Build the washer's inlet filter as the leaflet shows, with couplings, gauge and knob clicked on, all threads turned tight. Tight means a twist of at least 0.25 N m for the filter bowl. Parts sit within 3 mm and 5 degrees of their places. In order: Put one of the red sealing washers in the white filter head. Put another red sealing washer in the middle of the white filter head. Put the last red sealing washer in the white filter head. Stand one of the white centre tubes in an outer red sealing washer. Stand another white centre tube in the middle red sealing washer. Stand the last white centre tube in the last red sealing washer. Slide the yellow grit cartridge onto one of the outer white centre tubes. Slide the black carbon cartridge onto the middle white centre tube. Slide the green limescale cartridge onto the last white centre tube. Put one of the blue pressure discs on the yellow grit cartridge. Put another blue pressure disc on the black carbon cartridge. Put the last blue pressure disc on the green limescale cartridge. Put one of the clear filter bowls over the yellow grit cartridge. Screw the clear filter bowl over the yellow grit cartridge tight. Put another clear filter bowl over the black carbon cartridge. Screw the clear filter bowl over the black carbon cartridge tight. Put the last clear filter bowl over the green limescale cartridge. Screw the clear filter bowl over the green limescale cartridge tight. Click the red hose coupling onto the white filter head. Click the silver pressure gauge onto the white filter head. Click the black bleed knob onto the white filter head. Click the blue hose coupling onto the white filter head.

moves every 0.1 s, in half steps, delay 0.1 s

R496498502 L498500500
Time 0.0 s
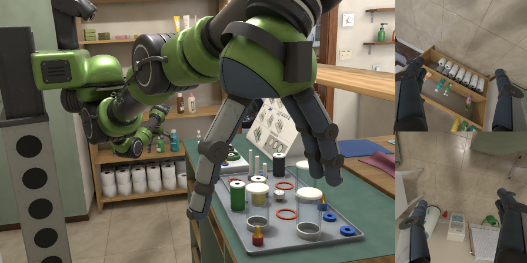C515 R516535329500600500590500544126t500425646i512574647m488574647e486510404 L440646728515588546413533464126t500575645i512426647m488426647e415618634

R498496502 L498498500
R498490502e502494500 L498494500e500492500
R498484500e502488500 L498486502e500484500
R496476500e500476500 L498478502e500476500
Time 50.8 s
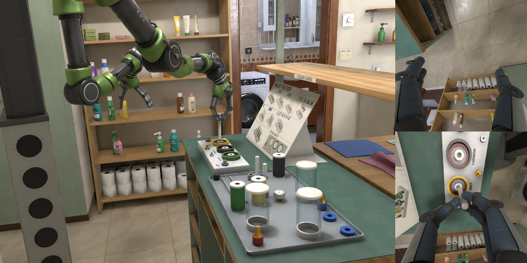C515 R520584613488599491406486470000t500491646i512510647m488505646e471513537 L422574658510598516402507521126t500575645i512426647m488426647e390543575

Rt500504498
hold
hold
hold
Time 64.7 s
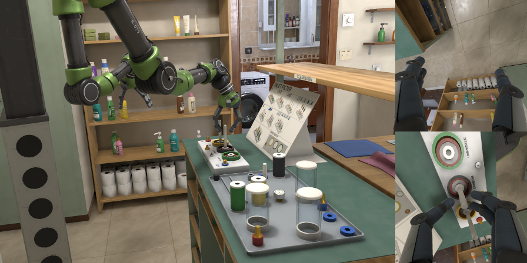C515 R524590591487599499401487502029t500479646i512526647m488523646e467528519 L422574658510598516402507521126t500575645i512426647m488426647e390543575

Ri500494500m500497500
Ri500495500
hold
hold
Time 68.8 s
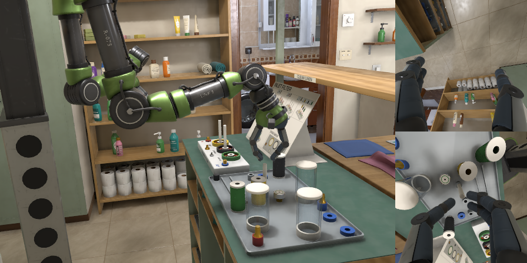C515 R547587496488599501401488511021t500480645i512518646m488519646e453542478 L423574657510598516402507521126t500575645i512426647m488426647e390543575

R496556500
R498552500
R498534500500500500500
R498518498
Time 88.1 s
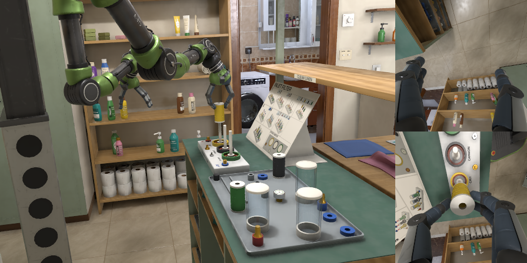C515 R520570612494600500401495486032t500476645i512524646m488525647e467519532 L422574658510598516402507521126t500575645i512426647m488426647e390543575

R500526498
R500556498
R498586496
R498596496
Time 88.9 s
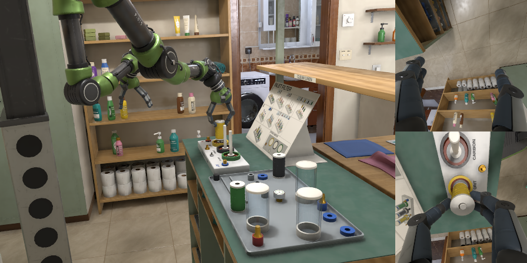C515 R520590612494600500401494486032t500476645i512524646m488525646e468518533 L422574658510598516402507521126t500575645i512426647m488426647e390543575

hold
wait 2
Rt500510497i500491497m500490497
R500496496t500503499i500497499m500497499
R500494496t500499500i500501500m500501500
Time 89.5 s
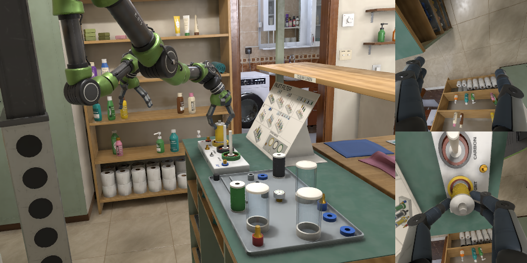C515 R520592612494600500401495486032t500475645i512524646m488525646e468518534 L422574658510598516402507521126t500575645i512426647m488426647e390543575

R500490496t500498500i500502500m500502500
R498474498t500497500i500503500m500503500
R500456494t500496500i500504500m500504500
R512438475t500493500i500508500m500507500
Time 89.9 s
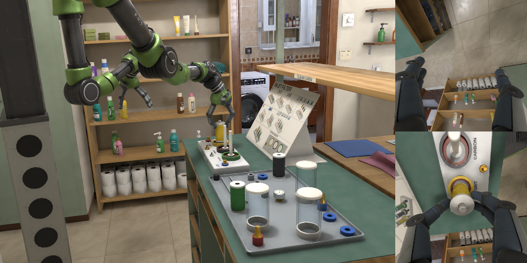C515 R520590612495600500401495486037t500473645i512526646m488527646e468518533 L422574658510598516402507521126t500575645i512426647m488426647e390543575

R526432448m500505500
R544448417
R558470394
R565492381
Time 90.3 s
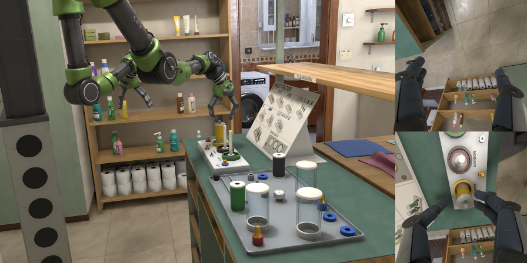C515 R524580606495600500401495486049t500466645i512533646m488533646e467523527 L422574658510598516402507521126t500575645i512426647m488426647e390543575

R568502377
R568510377
R568514377498498498500
R567516379
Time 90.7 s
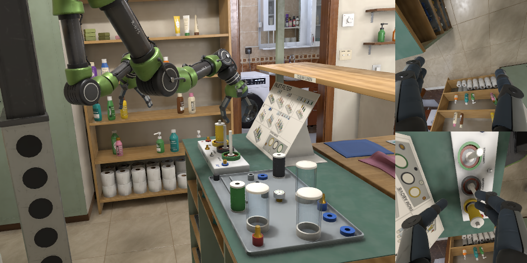C515 R535580586494600500401494486050t500466645i512533646m488533646e468530514 L422574658510598516402507521126t500575645i512426647m488426647e390543575

R567518379
R568520377
R568522377
R567524379
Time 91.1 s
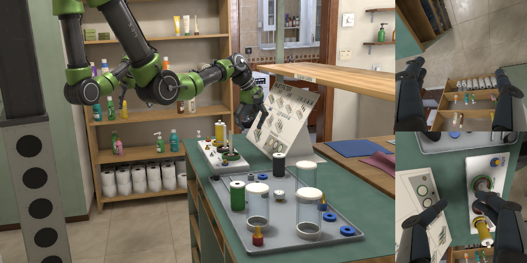C515 R545583568495600500401495485050t500466645i512533646m488533646e469534504 L422574658510598516402507521126t500575645i512426647m488426647e390543575

R567526381
R563530386500502498500
R556532396
R544534417
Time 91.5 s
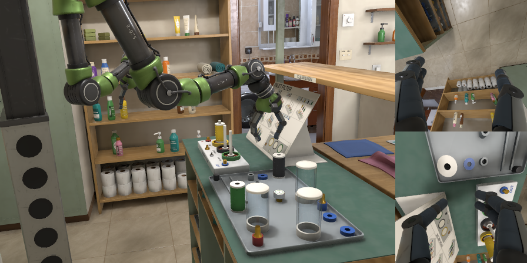C515 R559588546495600500401495485050t500466645i512533646m488533646e471535496 L422574658510598516402507521126t500575645i512426647m488426647e390543575

R531534440
R517524467
R507512485
hold
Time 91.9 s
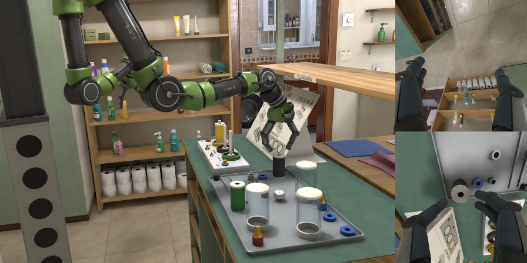C515 R565593534495600500401495486050t500466645i512533646m488533646e473536493 L423574657510598516402507521126t500575645i512426647m488426647e390543575

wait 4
R498498500
hold
hold
R498502500
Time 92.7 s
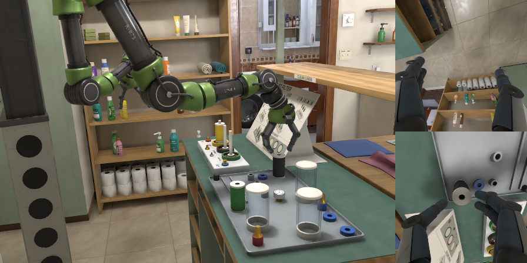C515 R565594534496600500401496486050t500466645i512533646m488533646e473536493 L423574657510598516402507521126t500575645i512426647m488426647e390543575

R498506500
R498510500
R498512498
R498512498
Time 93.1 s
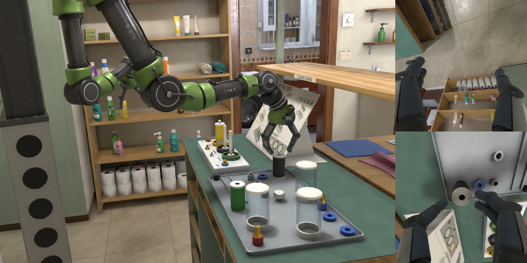C515 R565595534496600500401496486050t500466645i512533646m488533646e473535493 L422574657510598516402507521126t500575645i512426647m488426647e390543575

R498512498
R498512498
R498512500
R498514500
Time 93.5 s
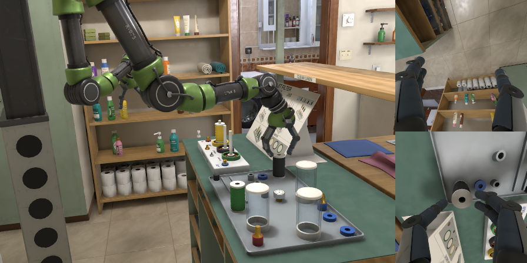C515 R565597534496600500401496486050t500466645i512533646m488533646e473535493 L422574657510598516402507521126t500575645i512426647m488426647e390543575

R498512500
R498512498
R498512498
R498514498
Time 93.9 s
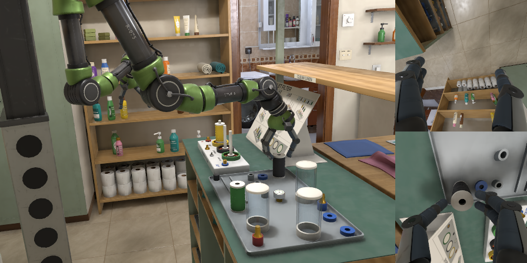C515 R565600534496600500401496486050t500466645i512533646m488533646e473535493 L422574658510598516402507521126t500575645i512426647m488426647e390543575

R498512498
R498510498
hold
hold
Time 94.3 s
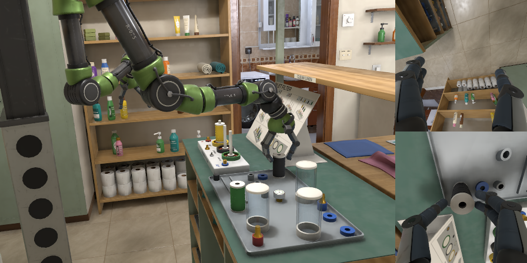C515 R565602534496600500401496486050t500466645i512533646m488533646e473535493 L422574657510598516402507521126t500575645i512426647m488426647e390543575

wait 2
Rt500504500i500495500m500496500
hold
Rt500504500i500495500m500496500
Rt500504500i500495500m500496500
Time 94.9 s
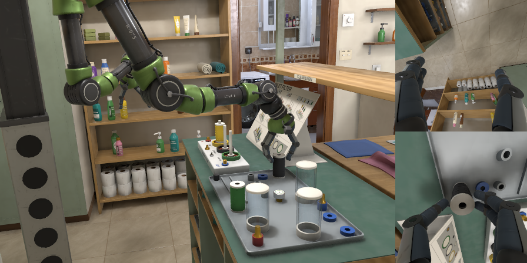C515 R565602534496600500401496486045t500468645i512531647m488531646e473535493 L422574657510598516402507521126t500575645i512426647m488426647e390543575

Rt500504500i500495500m500496500
Rt500504500i500495500m500496500
Rt500504500i500495500m500496500
Rt500499500i500499500m500496500
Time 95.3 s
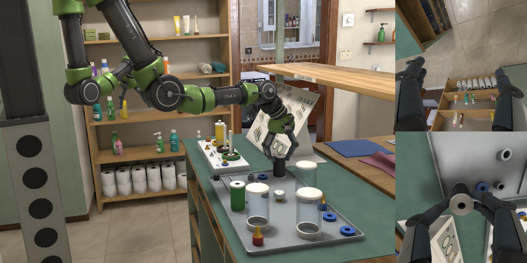C515 R565602534496600500401496486036t500473645i512525647m488526646e473535493 L422574657510598516402507521126t500575645i512426647m488426647e390543575

Rt500502500i500498500m500499500
Rt500508498i500494498m500495499
Rt500514496i500490497m500492498
Rt500511497i500492498m500493498
R496488502i500491498m500492498
R493470508m500491498
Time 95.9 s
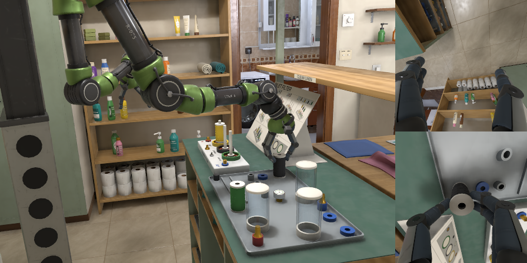C515 R565602534496600500401496486033t500474645i512524647m488525646e473535493 L423574658510598516402507521126t500575645i512426647m488426647e390543575

R482452521t500510498
R467436542t500511497i500490497
R449430562m500491497
R440430578t500514496i500489497m500489497
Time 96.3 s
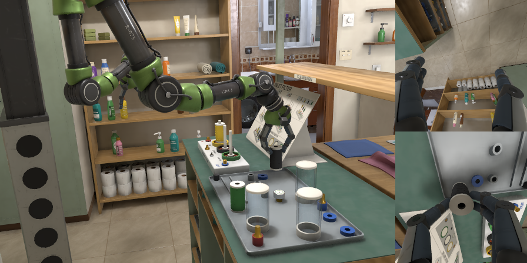C515 R562594539496600500401496486033t500474645i512524646m488525646e472536493 L423574657510598516402507521126t500575645i512426647m488426647e390543575

R435432585i500488497
R433436587
R431436589
R431438589
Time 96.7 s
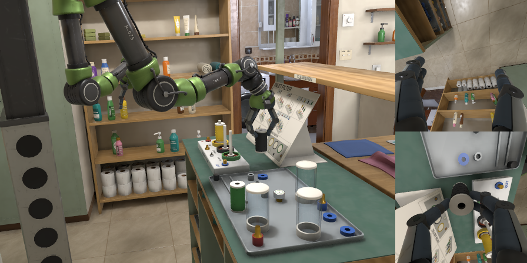C515 R551583553496600500401496486032t500474645i512523647m488524646e468536497 L422574658510598516402507521126t500575645i512426647m488426647e390543575

R431440589
R431442591
R429444591
R429446591
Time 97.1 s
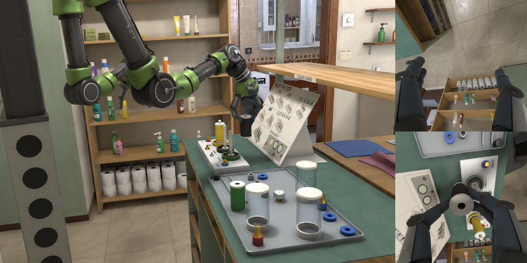C515 R540573569496600499401496486032t500474645i512523647m488524646e466535503 L422574658510598516402507521126t500575645i512426647m488426647e390543575

R431450589
R435458583
R442472572
R454488557
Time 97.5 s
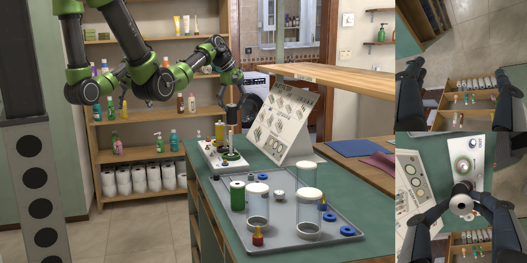C515 R528566584496600499401496486032t500474645i512523647m488524646e465532512 L422574658510598516402507521126t500575645i512426647m488426647e390543575

R469498536
R483500519
hold
hold
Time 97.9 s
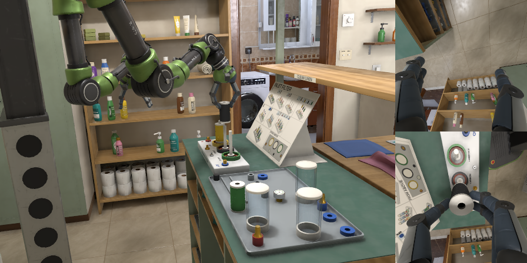C515 R523565590496600499401496486032t500474645i512523647m488524646e464530517 L422574658510598516402507521126t500575645i512426647m488426647e390543575

hold
hold
hold
R500500496
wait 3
R498498496
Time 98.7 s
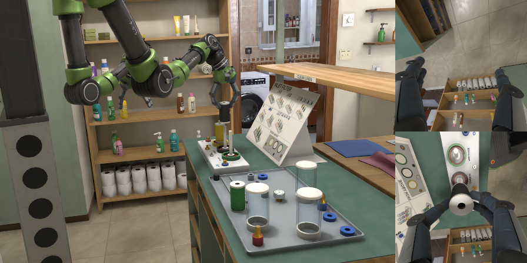C515 R523565590496600500401496486032t500474645i512523647m488524646e464530517 L422574658510598516402507521126t500575645i512426647m488426647e390543575

R498502496
R496506496
R496510496
R496512496
R498512496
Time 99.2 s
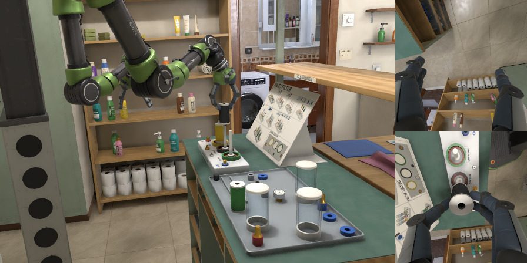C515 R523567590496600500401496486032t500474645i512523647m488524646e464530516 L422574658510598516402507521126t500575645i512426647m488426647e390543575

R498512496
R498510496
R498510496
hold
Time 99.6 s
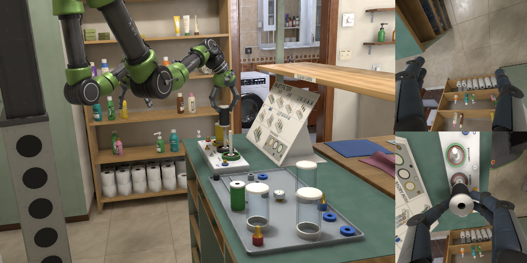C515 R523569590496600499401496486032t500474645i512523647m488524646e464531516 L422574658510598516402507521126t500575645i512426647m488426647e390543575

R500502498
hold
hold
hold
R498526498
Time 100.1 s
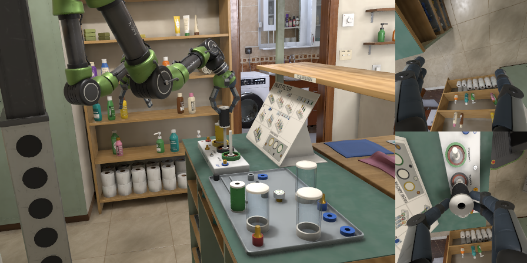C515 R523570590496600500401496486032t500474645i512523647m488524646e463531516 L422574658510598516402507521126t500575645i512426647m488426647e390543575

R498556498
R498588496
R498598496
R498590496
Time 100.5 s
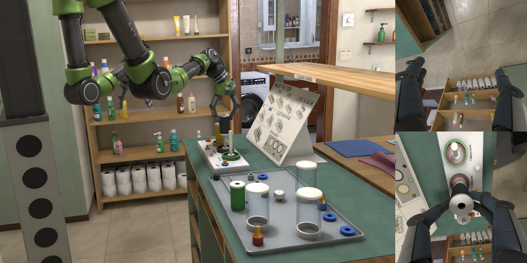C515 R523578590496600499401496486032t500474645i512523647m488524646e463531515 L422574658510598516402507521126t500575645i512426647m488426647e390543575

R498570496
R498542498
hold
hold
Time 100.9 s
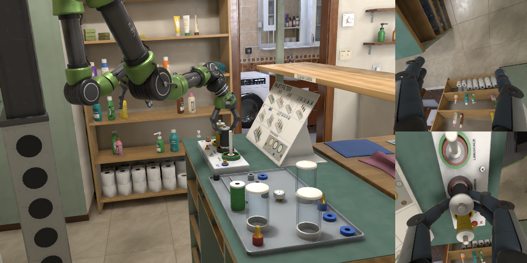C515 R523591590496600499401495486032t500474645i512523647m488524646e463532514 L422574658510598516402507521126t500575645i512426647m488426647e390543575

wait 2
Rt500511497i500491498m500491498
Rt500504499i500497499m500497499
R500496496t500499500i500501500m500501500
R500492496t500498500i500502500m500502500
R500474496t500497500i500503500m500503500
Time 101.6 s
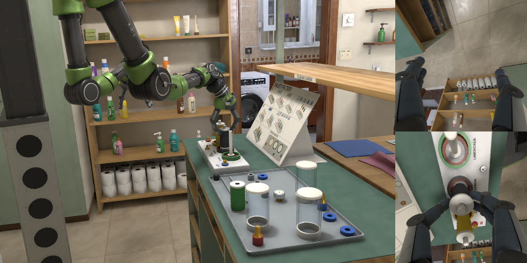C515 R523592590496600500401496486034t500474645i512525647m488525646e463532514 L422574658510598516402507521126t500575645i512426647m488426647e390543575

R498456494t500496500i500504500m500504500
R498440472500502500500t500493500i500508500m500507500
R498438444500504500500t500495500
R499452410500508502500
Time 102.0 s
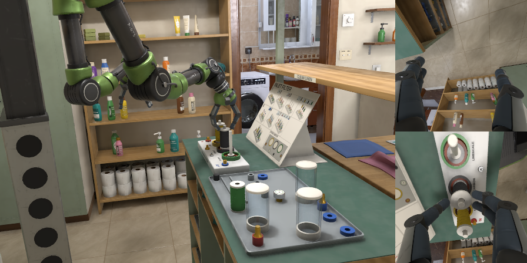C515 R523586589496600500401496486043t500469645i512529647m488530647e462532513 L422574658510598516402507521126t500575645i512426647m488426647e390543575

R499474384500512502500
R500492368500514500500
R501504362498514500500
R501510362498514500500
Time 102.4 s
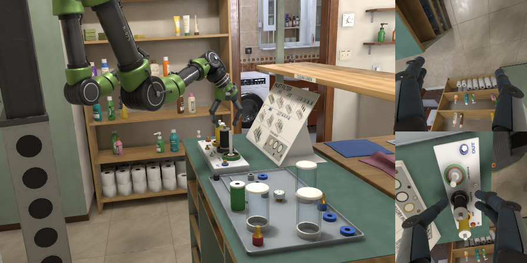C515 R523580572496600500400496492050t500466645i512534647m488533646e458538501 L422574658510598516402507521126t500575645i512426647m488426647e390543575

R498514363498514500500
R498518363500516500500
R498520363500516500500
R498520363498514500500
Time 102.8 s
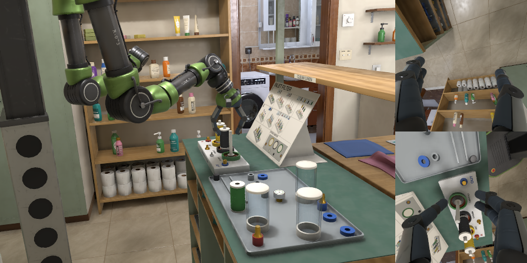C515 R523582549496600501400496500051t500466645i512534647m488533646e450542487 L422574658510598516402507521126t500575645i512426647m488426647e390543575

R498520363498514500500
R498522363498514500500
R498522363498514500500
R500522366498514498500
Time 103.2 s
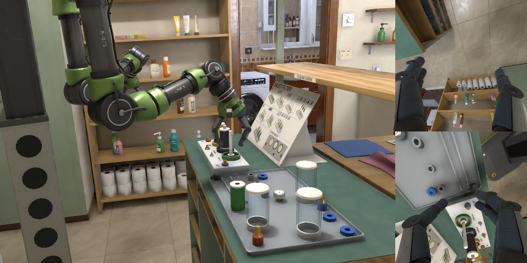C515 R523586526495600501401495509051t500466645i512534647m488533646e440543476 L422574657510598516402507521126t500575645i512426647m488426647e390543575

R500522366500514498500
R498522365500516498500
R498522365498514500500
R498520371498514500500
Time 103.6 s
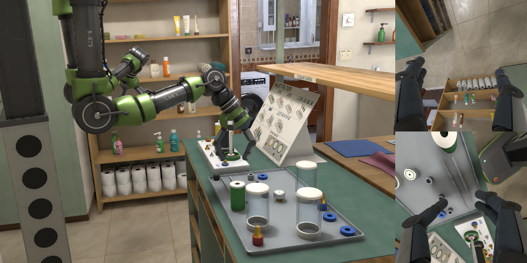C515 R524590503496600502402496517051t500466645i512534647m488533646e430543471 L422574657510598516402507521126t500575645i512426647m488426647e390543575

R499518382498512500500
R499514404498510498500
R498512426498508498500
R497506456
